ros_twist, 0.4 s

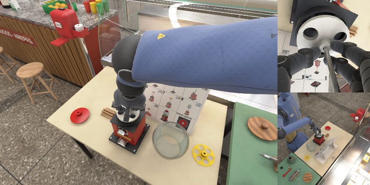R 669 -106 224, 34 20 -92, -9 98 18, 10, tips 0 -17 176, 15 21 178, -15 10 176. Base. Camera 328 -245 709, 65 18 -74, 24 -97 -2

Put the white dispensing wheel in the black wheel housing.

twist: {linear: {x: -0.001, y: 0.001, z: -0.068}, angular: {x: 0.00, y: 0.00, z: 0.00}}
gripper: {position: 0.000}
thumb: {thumb_x: 0.000, thumb_y: 0.000, thumb_z: 0.000}
index: {index_x: 0.000, index_y: 0.000, index_z: 0.000}
middle: {middle_x: 0.000, middle_y: 0.000, middle_z: 0.000}
cmd_vel: {linear: {x: 0.000, y: 0.000}, angular: {z: 0.000}}
